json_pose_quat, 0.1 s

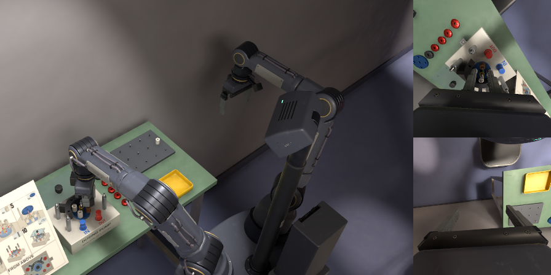R 396 -243 256, 0 0 -100, 0 100 0, 110. L 431 357 138, 0 0 -100, -73 69 0, 26. Base. Camera -464 889 1479, 46 -54 -71, -67 -73 12
{"right": {"position": [0.396, -0.243, 0.256], "rotation": [0.001, -0.001, -1.000, 0.000], "gripper": 0.110}, "left": {"position": [0.431, 0.357, 0.138], "rotation": [0.001, -0.396, 0.918, -0.002], "gripper": 0.026}, "base": [0.000, 0.000, 0.000]}

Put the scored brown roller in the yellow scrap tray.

{"left": {"position": [0.430, 0.357, 0.134], "rotation": [0.000, -0.400, 0.917, -0.002]}}
